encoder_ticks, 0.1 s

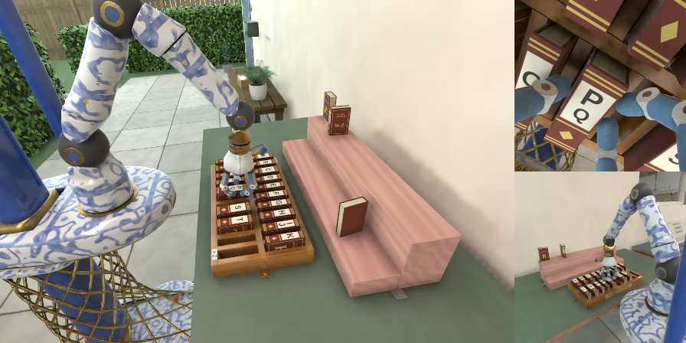R joints 7 27 6 118 4 43 85, 429 11 930, -13 9 -99, 0 -100 -9, 34, tips 0 -35 146, 13 15 142, -13 15 142. Torso joints 579. Base. Camera 430 -666 1430, 8 83 -55, 99 -14 -7
2124,2358,2113,3389,2092,2533,3018,34,0,-35,146,13,15,142,-13,15,142,579,0,0,2048

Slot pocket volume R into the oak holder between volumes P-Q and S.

2124,2358,2113,3389,2092,2533,3017,50,0,-36,146,26,17,146,-27,17,146,579,0,0,2048
